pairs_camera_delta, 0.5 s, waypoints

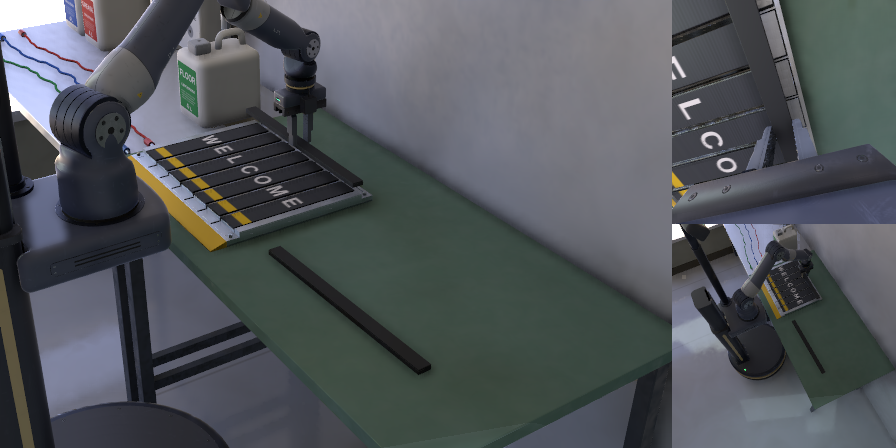R -82 -195 2243, -2 87 50, 83 -27 49, 27. Base. Camera 1026, 2 -86 -50

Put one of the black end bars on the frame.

position x=+21 y=+11 z=+25 rotation rx=-0.3 ry=+0.3 rz=-0.5 grip=-27
